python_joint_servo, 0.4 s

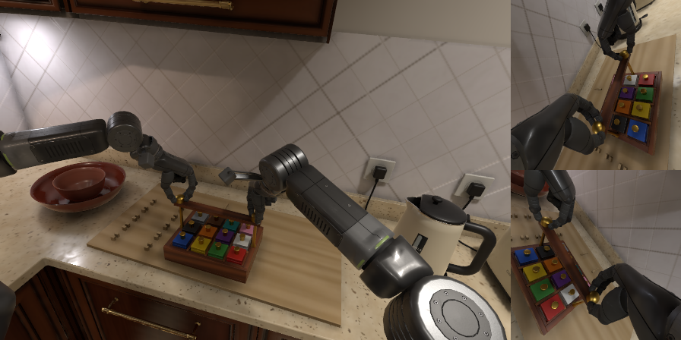R joints 111 38 -88 91 87 -71 29, 554 -118 167, -1 0 -100, 89 45 -1, 16, tips 14 32 124, 24 62 125, 6 63 125, -10 40 59, -21 40 53. L joints 117 35 -98 87 102 -61 11, 553 96 167, 0 1 -100, -75 67 1, 16, tips 16 -31 124, 24 -62 125, 6 -63 125, -9 -40 58, -21 -40 53. Torso joints 274. Base. Camera 46 -227 588, 85 20 -49, 28 -96 8
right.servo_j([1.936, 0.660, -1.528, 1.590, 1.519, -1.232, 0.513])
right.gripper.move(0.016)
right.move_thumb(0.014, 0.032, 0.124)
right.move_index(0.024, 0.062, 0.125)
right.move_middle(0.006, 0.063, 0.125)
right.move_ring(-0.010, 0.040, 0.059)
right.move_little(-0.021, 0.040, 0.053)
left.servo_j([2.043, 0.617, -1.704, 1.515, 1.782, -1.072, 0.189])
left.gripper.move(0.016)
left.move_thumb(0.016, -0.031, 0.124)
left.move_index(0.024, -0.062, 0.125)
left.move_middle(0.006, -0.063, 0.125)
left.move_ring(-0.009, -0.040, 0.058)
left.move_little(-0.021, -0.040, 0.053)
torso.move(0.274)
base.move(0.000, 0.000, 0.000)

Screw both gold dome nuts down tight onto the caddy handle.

right.servo_j([2.046, 0.490, -1.657, 1.596, 1.312, -1.568, 1.397])
right.gripper.move(0.000)
right.move_thumb(0.017, 0.048, 0.118)
right.move_index(0.022, 0.052, 0.121)
right.move_middle(0.006, 0.053, 0.121)
right.move_ring(-0.010, 0.041, 0.057)
right.move_little(-0.021, 0.040, 0.052)
left.servo_j([1.875, 0.499, -1.493, 1.124, 2.156, -1.388, -0.811])
left.gripper.move(0.001)
left.move_thumb(0.016, -0.049, 0.118)
left.move_index(0.022, -0.052, 0.122)
left.move_middle(0.005, -0.053, 0.121)
left.move_ring(-0.010, -0.042, 0.056)
left.move_little(-0.021, -0.041, 0.052)
torso.move(0.273)
